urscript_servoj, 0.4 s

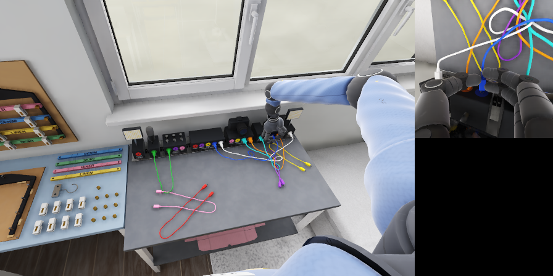R joints 72 46 -108 60 -65 -9 21, 783 -609 51, -8 -29 -95, 4 95 -30, 3, tips 0 -17 159, 15 6 160, -15 12 161. Torso joints 892. Base. Head -16 49. Camera 132 37 961, 63 -21 -75, -28 -96 3
servoj([1.2503, 0.8055, -1.8874, 1.0543, -1.1404, -0.1632, 0.3675])
rq_move(250)
set_thumb([0.000, -0.017, 0.159])
set_index([0.015, 0.006, 0.160])
set_middle([-0.015, 0.012, 0.161])
set_torso([0.892])
set_base([0.000, 0.000, 0.0000])
set_head([-0.2839, 0.8511])

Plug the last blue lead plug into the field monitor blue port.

servoj([1.2511, 0.7940, -1.8874, 1.0353, -1.1422, -0.1615, 0.3645])
rq_move(255)
set_thumb([0.000, 0.003, 0.146])
set_index([0.015, -0.010, 0.150])
set_middle([-0.015, -0.005, 0.151])
set_base([0.000, 0.000, 0.0002])
